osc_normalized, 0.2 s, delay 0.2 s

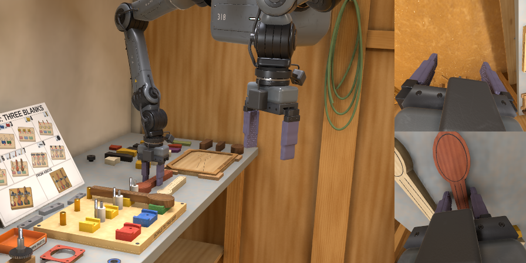R 97 -394 879, 0 0 -100, 50 -87 0, 42. L 317 378 1194, 0 0 -100, 0 -100 0, 94. Base. Camera 1069 1159 1456, -58 -78 -22, -81 59 4

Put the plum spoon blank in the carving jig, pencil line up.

[0.000, 0.000, 0.000, 0.000, 0.000, 0.000, 0.95, 0.000, 0.000, 0.000, 0.000, 0.000, 0.000, -1.00, 0.000, 0.000, 0.000]
